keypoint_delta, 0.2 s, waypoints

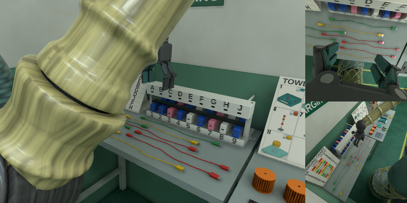R 22 204 747, -1 100 1, 68 2 -73, 97. Base. Camera 435, 1 34 94, 100 -2 0

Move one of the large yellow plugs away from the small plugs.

R523529496534501506473500492 B500500500
